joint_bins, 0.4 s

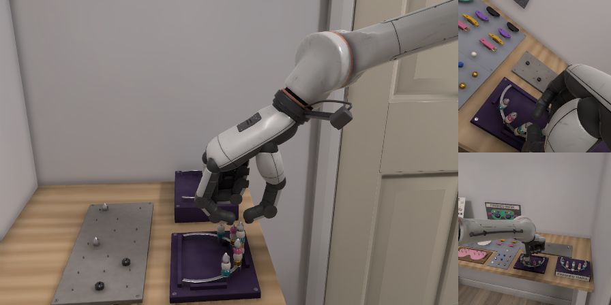R joints 38 -12 124 13 41 -48, 479 -242 70, 0 0 -100, 96 -28 0, 1, tips 24 50 154, 26 83 156, 9 62 105, -14 57 93, -30 56 84. Torso joints 329. Base. Camera 737 351 440, -35 -87 -36, -93 37 1

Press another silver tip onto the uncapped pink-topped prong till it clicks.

129 159 91 134 142 104 4 128 128 128 127 129 128 128 128 128 128 128 128 128 128 128 128 128 128 128
